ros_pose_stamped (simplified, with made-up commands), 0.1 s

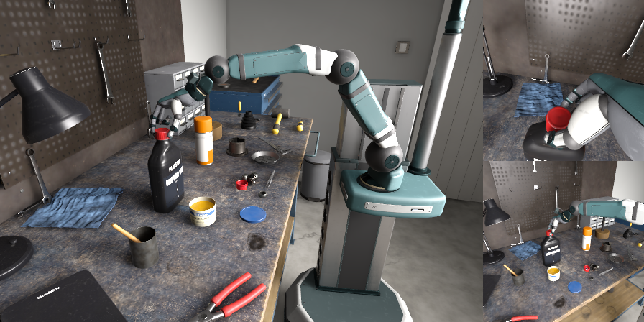R 252 -683 1100, 50 -22 -84, -38 -92 2, 31, tips 15 15 124, 15 78 126, 6 44 74. Camera 1080 -352 1400, -90 -11 -42, -12 99 0
pose: {position: {x: 0.2522, y: -0.6830, z: 1.0999}, orientation: {x: 0.941, y: -0.184, z: 0.276, w: 0.062}}
gripper: {position: 0.0307}
thumb: {thumb_x: 0.0151, thumb_y: 0.0154, thumb_z: 0.1244}
index: {index_x: 0.0154, index_y: 0.0784, index_z: 0.1257}
middle: {middle_x: 0.0065, middle_y: 0.0438, middle_z: 0.0738}

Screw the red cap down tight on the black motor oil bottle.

pose: {position: {x: 0.2534, y: -0.6839, z: 1.0999}, orientation: {x: 0.986, y: -0.069, z: 0.153, w: 0.016}}
thumb: {thumb_x: 0.0152, thumb_y: 0.0148, thumb_z: 0.1244}
index: {index_x: 0.0154, index_y: 0.0785, index_z: 0.1257}
middle: {middle_x: 0.0065, middle_y: 0.0439, middle_z: 0.0739}
